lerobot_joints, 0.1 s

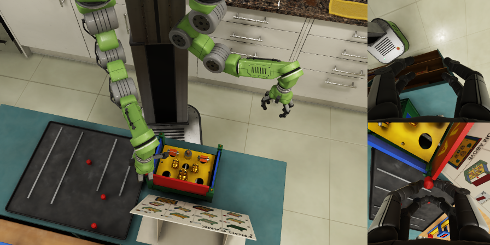R joints -19 13 51 52 103 158 112, 555 -67 158, 3 -13 -99, 97 25 -1, 14, tips 18 -15 146, 18 15 146, -18 6 142, -18 -5 143. L joints 60 -35 87 60 122 146 -62, 260 506 131, 0 0 -100, 56 83 0, 59, tips 19 37 147, 18 -38 147, -18 -37 147, -18 38 147. Torso joints 710. Base. Camera 1045 76 1363, -51 2 -86, 4 100 0
{"right_j1.pos": -19.3, "right_j2.pos": 12.7, "right_j3.pos": 50.7, "right_j4.pos": 52.3, "right_j5.pos": 102.9, "right_j6.pos": 157.6, "right_j7.pos": 112.5, "right_grip.pos": 11, "right_thumb_x.pos": 18.5, "right_thumb_y.pos": -14.8, "right_thumb_z.pos": 145.7, "right_index_x.pos": 18.4, "right_index_y.pos": 14.9, "right_index_z.pos": 145.8, "right_middle_x.pos": -18.4, "right_middle_y.pos": 6.0, "right_middle_z.pos": 142.3, "right_ring_x.pos": -18.4, "right_ring_y.pos": -5.2, "right_ring_z.pos": 142.6, "left_j1.pos": 60.1, "left_j2.pos": -34.9, "left_j3.pos": 86.8, "left_j4.pos": 59.9, "left_j5.pos": 121.9, "left_j6.pos": 145.9, "left_j7.pos": -62.1, "left_grip.pos": 47, "left_thumb_x.pos": 18.7, "left_thumb_y.pos": 37.5, "left_thumb_z.pos": 146.8, "left_index_x.pos": 18.4, "left_index_y.pos": -37.7, "left_index_z.pos": 146.7, "left_middle_x.pos": -18.4, "left_middle_y.pos": -37.5, "left_middle_z.pos": 146.6, "left_ring_x.pos": -18.4, "left_ring_y.pos": 37.6, "left_ring_z.pos": 146.6, "t1.pos": 710.0, "forward.pos": 0.0, "left.pos": 0.0, "turn_left.pos": 0.0}

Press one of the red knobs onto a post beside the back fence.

{"right_j1.pos": -19.2, "right_j2.pos": 12.6, "right_j3.pos": 50.6, "right_j4.pos": 52.4, "right_j5.pos": 102.9, "right_j6.pos": 157.6, "right_j7.pos": 112.5, "right_grip.pos": 0, "right_thumb_x.pos": 18.5, "right_thumb_y.pos": 0.8, "right_thumb_z.pos": 138.9, "right_index_x.pos": 18.4, "right_index_y.pos": -7.1, "right_index_z.pos": 135.8, "right_middle_x.pos": -18.4, "right_middle_y.pos": -5.6, "right_middle_z.pos": 136.5, "right_ring_x.pos": -18.4, "right_ring_y.pos": 6.3, "right_ring_z.pos": 136.7, "left_j1.pos": 59.9, "left_j2.pos": -34.8, "left_j3.pos": 86.9, "left_j4.pos": 59.7, "left_j5.pos": 121.6, "left_j6.pos": 145.9, "left_j7.pos": -62.1, "left_grip.pos": 47, "left_thumb_x.pos": 18.7, "left_thumb_y.pos": 37.7, "left_thumb_z.pos": 146.8, "left_index_x.pos": 18.4, "left_index_y.pos": -38.0, "left_index_z.pos": 146.1, "left_middle_x.pos": -18.4, "left_middle_y.pos": -37.6, "left_middle_z.pos": 146.7, "left_ring_x.pos": -18.4, "left_ring_y.pos": 37.7, "left_ring_z.pos": 146.7, "t1.pos": 710.0, "forward.pos": 0.0, "left.pos": 0.1, "turn_left.pos": 0.0}
